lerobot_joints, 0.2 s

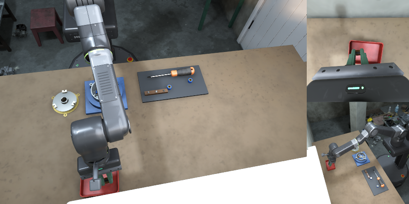R joints -7 71 30 -1 59 2, 875 31 58, 34 3 -94, 9 -100 0, 14. Torso joints 420. Base. Camera 986 120 750, -46 13 -88, 18 98 6
{"j1.pos": -7.0, "j2.pos": 71.1, "j3.pos": 29.9, "j4.pos": -0.8, "j5.pos": 59.1, "j6.pos": 2.1, "grip.pos": 12, "t1.pos": 420.0, "forward.pos": 0.0, "left.pos": 0.0, "turn_left.pos": 0.0}

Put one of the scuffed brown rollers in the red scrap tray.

{"j1.pos": -6.9, "j2.pos": 71.4, "j3.pos": 30.8, "j4.pos": -0.8, "j5.pos": 57.9, "j6.pos": 2.0, "grip.pos": 8, "t1.pos": 419.9, "forward.pos": -0.1, "left.pos": -0.1, "turn_left.pos": 0.0}
